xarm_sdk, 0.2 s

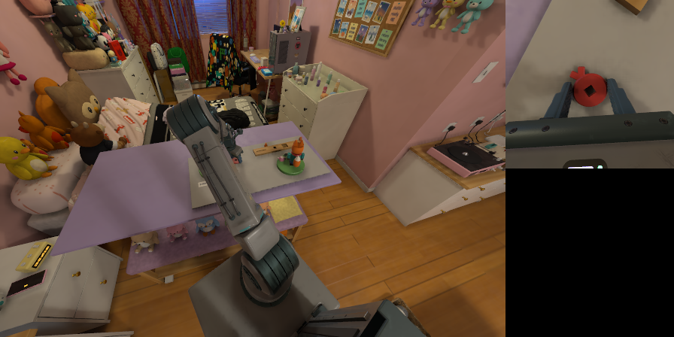R 591 -220 28, 10 -27 -96, -94 -33 0, 49. Camera -12 103 680, 55 -40 -73, -59 -81 0
arm.set_servo_cartesian([591.1, -219.7, 27.8, 179.9, -16.9, -70.5])
arm.set_gripper_position(382)

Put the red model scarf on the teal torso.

arm.set_servo_cartesian([591.2, -219.7, 39.7, 180.0, -16.9, -70.5])
arm.set_gripper_position(264)
